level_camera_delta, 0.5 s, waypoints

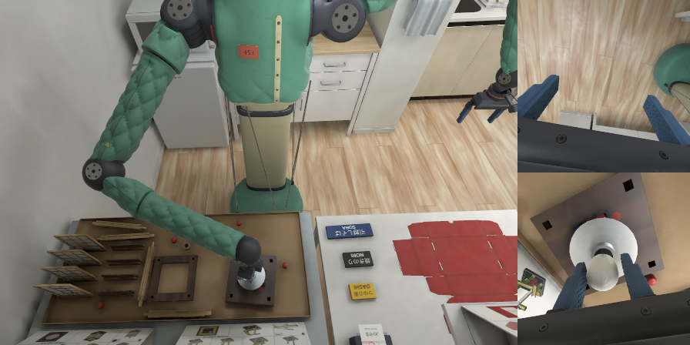R -63 1027 288, -1 100 0, 26 0 96, 44. L 838 830 818, 0 100 0, -100 0 2, 110. Base. Camera 1146, -3 82 57, 100 3 0

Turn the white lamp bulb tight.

R500499499501383500500 L500500500500500500500 B500500500
